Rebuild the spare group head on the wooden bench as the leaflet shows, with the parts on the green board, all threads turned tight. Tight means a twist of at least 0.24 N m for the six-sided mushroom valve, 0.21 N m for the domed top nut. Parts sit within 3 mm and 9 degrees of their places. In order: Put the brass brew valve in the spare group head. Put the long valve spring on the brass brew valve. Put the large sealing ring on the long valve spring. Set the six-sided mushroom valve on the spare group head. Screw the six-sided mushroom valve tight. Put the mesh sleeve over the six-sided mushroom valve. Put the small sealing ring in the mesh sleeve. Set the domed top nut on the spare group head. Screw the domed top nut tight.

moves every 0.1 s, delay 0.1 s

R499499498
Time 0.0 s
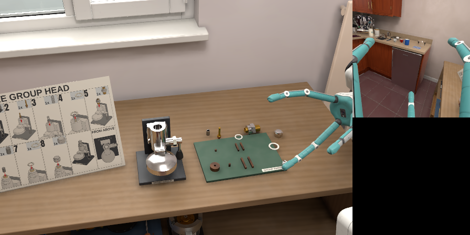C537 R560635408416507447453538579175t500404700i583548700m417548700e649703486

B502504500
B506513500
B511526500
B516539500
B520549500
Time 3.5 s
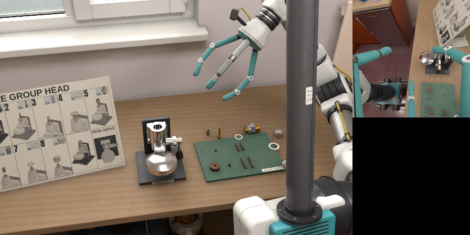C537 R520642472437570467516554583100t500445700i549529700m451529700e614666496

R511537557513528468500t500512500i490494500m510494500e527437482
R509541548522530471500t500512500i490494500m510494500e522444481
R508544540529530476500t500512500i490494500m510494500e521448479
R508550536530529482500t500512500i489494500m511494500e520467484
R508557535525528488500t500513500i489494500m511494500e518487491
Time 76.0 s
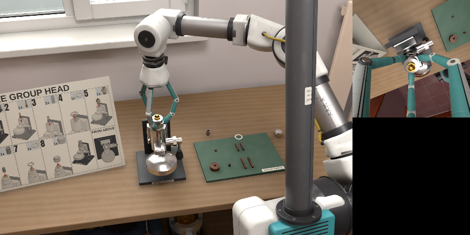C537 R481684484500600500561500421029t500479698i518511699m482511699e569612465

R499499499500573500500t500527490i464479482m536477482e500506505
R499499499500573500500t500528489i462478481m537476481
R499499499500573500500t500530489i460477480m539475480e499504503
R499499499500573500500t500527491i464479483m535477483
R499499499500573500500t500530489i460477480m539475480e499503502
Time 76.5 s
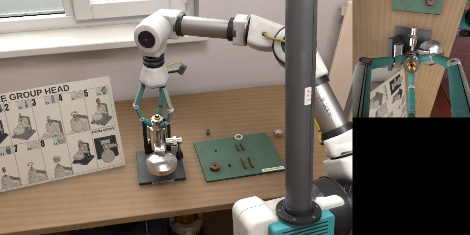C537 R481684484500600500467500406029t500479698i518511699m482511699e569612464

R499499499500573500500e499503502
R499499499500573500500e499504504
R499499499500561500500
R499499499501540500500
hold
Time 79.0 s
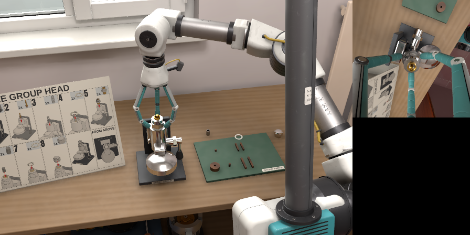C537 R481684485500600500511500401047t500470699i526515699m474515699e570620472

R500499498500427500500
R500500498500427500500
R499500499500426500500
R500499499500426500500
R499499499501426500500
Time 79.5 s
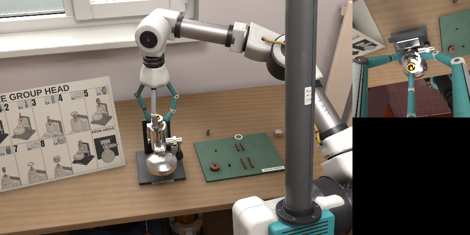C537 R481684484500600499589500455047t500470699i526515699m474515699e569624475

R500499499501427500500
R499499499501427500500e497509504
R499499498500427500500
R499499498500427500500
R499499498500427500500
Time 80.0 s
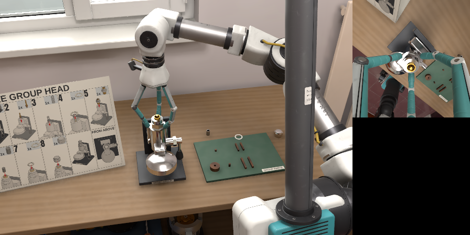C537 R481683484500600500586500551047t500470699i526515699m474515699e568628477

R500499499500427500500
R500499499500427500500
R500499498500426500500
R499500499501426500500
R499500498501426500500
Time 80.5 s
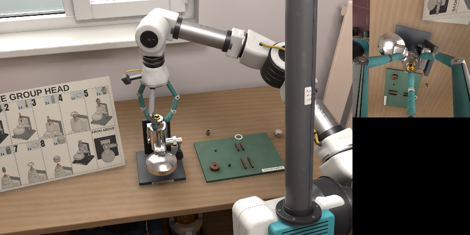C537 R481683484500600500504501600047t500470699i526515699m474515699e568633479

R499499498501430500500
R499499498500449499500e497505500
R500499498500471499500
hold
R500499499500496500500
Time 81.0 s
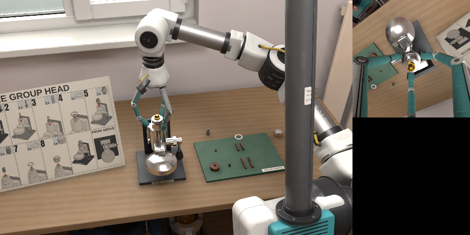C537 R481684484500600500436500577047t500470699i526515699m474515699e567635480

hold
hold
hold
R499499498t500502500i498499500m502499500
R499499498500499500500t500504500i496498500m504498500
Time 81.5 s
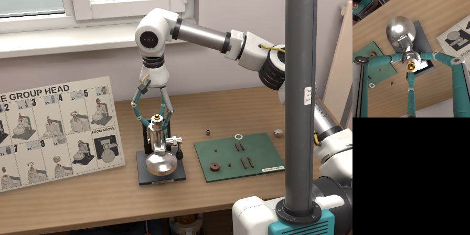C537 R481684485500600500435500576047t500470699i526515699m475515699e567635480

R499499498500498500500t500504500i496498500m504498500
Rt500504500i496498500m504498500
Rt500504500i496498500m504497500
Rt500504500i496498500m504497500
R499499499500502500500t500499500i496498500m499500500
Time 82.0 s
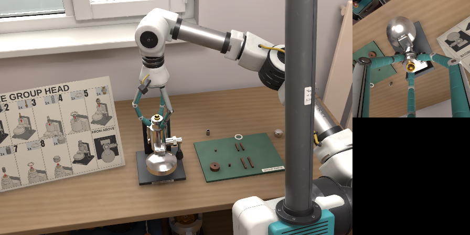C537 R481683484500600500433500575034t500476699i520512699m480512700e567635480

R499499499500507500500t500505499i493496498m508496498
R500499499500525500500t500518494i478487491m523486491
R500499498500545500500t500525491i472484487m530483487
R500499498500561500500t500523492i472485488m528483488
R499499498500569500500m527482488
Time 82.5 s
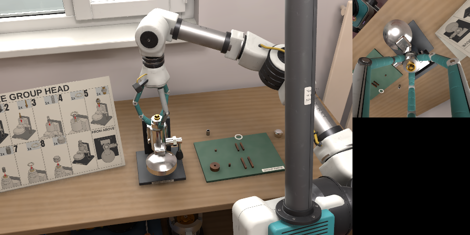C537 R481684484500600500458500591030t500478698i518510699m482512699e567634480

R499499499500572500500i472485488m527481488
R499499499500573500500
R499499499500573500500
R499499498500573499500e501490495
R499499498500573500500
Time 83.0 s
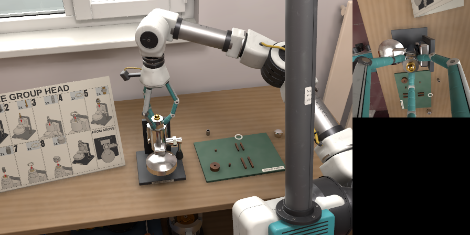C537 R481684484500600500551500586030t500478698i518511699m482512699e568632479

R499499498500573500500
R499499498500572500500
R499499499500572500500t500524492i468482486m531478485
R499499498500573500500t500527490i464480483m535476482
R499499498500573500500t500530488i460478480m539474479e501490494
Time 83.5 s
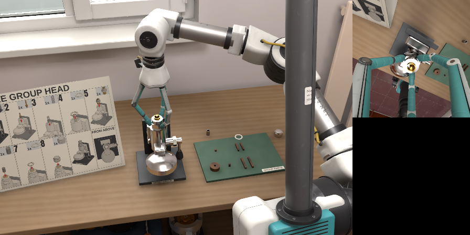C537 R481684484500600500600500505030t500479698i518511699m482512699e568628477

R499499498500573500500
R499499499500573500500t500530489m538474480
R499498498500573500500t500526491i464480483m535476483
R499499498500573500500t500530489i460478480m538474480
R499499498501573500500
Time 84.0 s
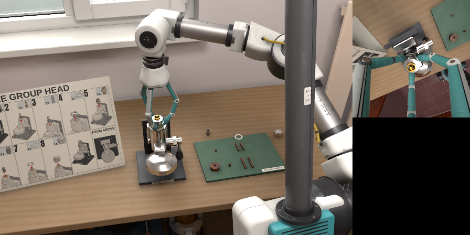C537 R481684484500600499559500419029t500479698i518511699m482512699e569623474

R499499499501573500500e500488491
R499499499500573500500
R499499499500572500500
R498499499500572500500t500526491i464480483m534475483
R498499499500573500500t500528490i462479481m536474481
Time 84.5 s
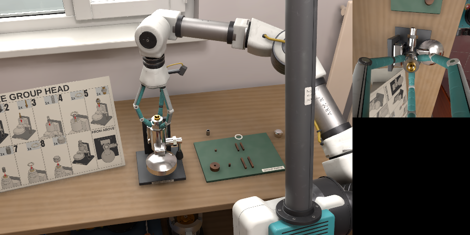C537 R481684484500600500465500406029t500479698i518511699m482512699e570618471

R498499499501573500500t500530489i460478480m538474480e498487487
R499499499501569500500i460479480
R499499499501551500500
R499498499500530500500
hold
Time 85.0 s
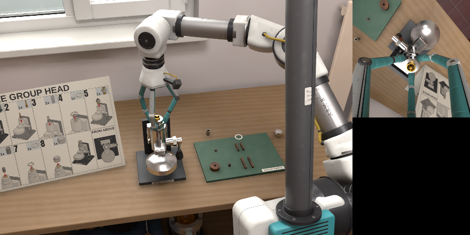C537 R481684484500600500405500468029t500479698i518510699m482511699e569613466

hold
hold
hold
Rt500523492i469484486m529480486
R499499499500499500500t500508498i489494497m510493497
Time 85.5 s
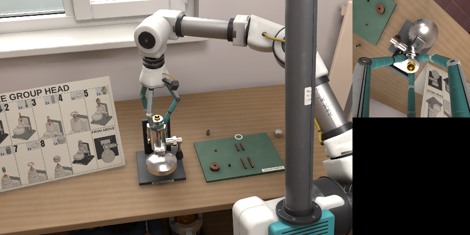C537 R481684484500600500403500474029t500478698i518510699m482511699e569613465

Rt500499500i501500500m499500500
R499499499500498500500t500499500i501501500m499501500
R500499499501497500500t500499500i501501500m499501500
R500499499501492500500t500499500i501501500m499501500
R500499499500474500500t500495500i505503500m495503500
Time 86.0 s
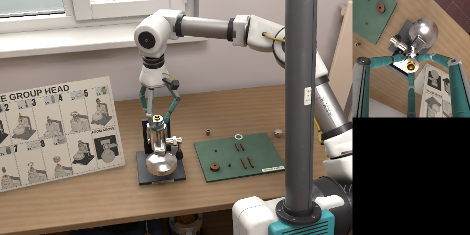C537 R481684484500600500404500472035t500475698i520512699m480512699e569613465

R499499499500454500500t500494500i506504500m495503500
R499499499500438500500t500496501i504502500m496502500
R500499499500431499500t500499501
R500499498501428500500e498513511
R500500498501427500500
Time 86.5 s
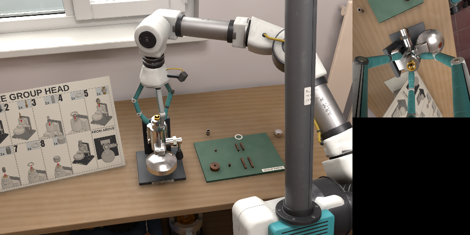C537 R481684484500600500442500418047t500470699i526515699m475515699e570616469

R500500499500427500500
R500499499500427500500
R499499499500427500500
R499499499501427500500
R499499498501427500500
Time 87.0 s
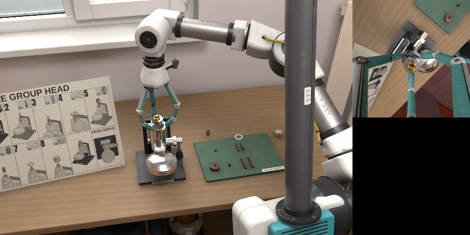C537 R481684484500600499537500407047t500470699i526515699m474515699e570621473

R499499498501427500500
R500499498500426500500e496511506
R500499499500426500500
R500499499500426500500
R500500499500427500500
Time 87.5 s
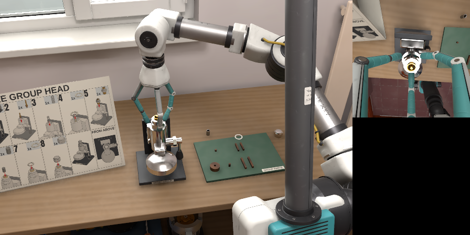C537 R481684484500600500598500481047t500470699i526515699m474515699e569626476

R499500499501427500500
R499499498501427500500
R499499498500427500500
R499499498500427500500
R500499499500427500500
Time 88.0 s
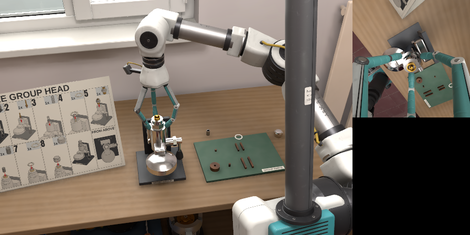C537 R481684484500600500569500572047t500470699i526515699m474515699e568630478

R500499499500426500500
R500499499501426500500e497507503
R499499499500427500500
R499499498500427500500
R499499498500430500500
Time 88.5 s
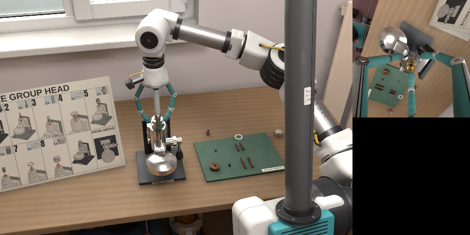C537 R481684485500600500477500597047t500470699i526515699m474515699e567634479

R499499498501449500500
R500500499501470500500
hold
hold
hold
